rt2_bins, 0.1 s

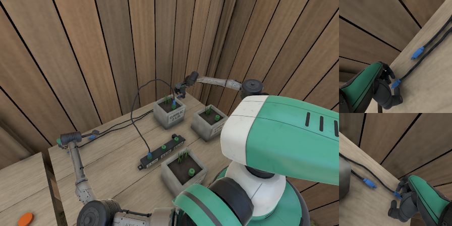R 712 -287 34, -7 -6 -100, 100 1 -7, 15, tips 18 26 106, 18 68 107, 6 44 74, -10 41 66, -21 39 59. L 707 448 6, 0 27 -96, -100 -1 0, 14, tips 17 -26 106, 17 -68 108, 6 -44 74, -10 -40 66, -21 -39 60. Base. Camera 83 339 722, 54 -47 -70, -61 -79 5

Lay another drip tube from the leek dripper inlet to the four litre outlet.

0 128 128 128 128 128 128 216 128 128 128 128 128 128 128 128 128 128 128 128 128 128 128 128 128 124 128 128 128 217 128 128 128 128 128 128 128 128 128 128 128 128 128 128 128 128 128 128
